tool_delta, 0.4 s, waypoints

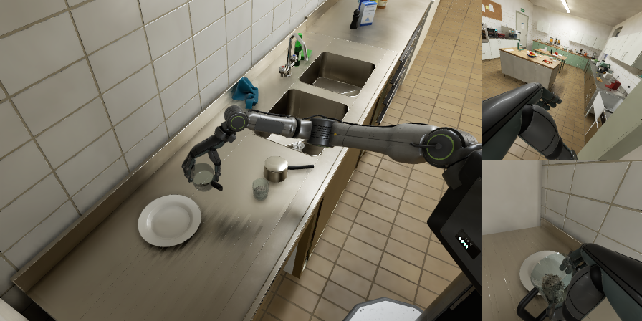R -150 904 813, -4 91 -40, -100 -5 -1, 74, tips 18 11 148, 25 102 149, 5 103 149, -14 101 144, -33 100 130. L 381 476 -82, -75 66 1, 0 -1 100, 114, tips 18 13 147, 25 -124 148, 5 -124 149, -15 -125 145, -33 -123 122. Camera 1066, -1 71 70, 100 2 0

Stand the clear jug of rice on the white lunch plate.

R524549520485524529485t501535494i499481498m501486498r500496500 L500500500500500500500
